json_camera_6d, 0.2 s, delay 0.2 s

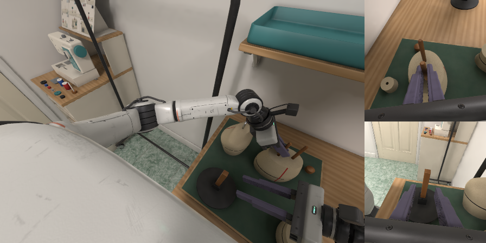R 184 195 425, -74 -11 66, 57 -62 53, 42. L 358 105 504, 68 61 40, -27 72 -63, 9. Base. Camera 586, 0 -66 -75
{"right": {"position": [0.184, 0.195, 0.425], "rotation": [-0.351, -0.774, -0.527, 0.573, -0.622, 0.533], "gripper": 0.042}, "left": {"position": [0.358, 0.105, 0.504], "rotation": [0.680, -0.321, -0.660, -0.273, 0.724, -0.633], "gripper": 0.009}, "base": [0.000, 0.000, 0.000]}

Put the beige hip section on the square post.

{"right": {"position": [0.226, 0.236, 0.399], "rotation": [-0.681, -0.557, -0.476, 0.380, -0.824, 0.420], "gripper": 0.083}, "left": {"position": [0.333, 0.073, 0.454], "rotation": [0.669, -0.307, -0.677, -0.303, 0.719, -0.626], "gripper": 0.000}, "base": [0.000, 0.000, 0.000]}
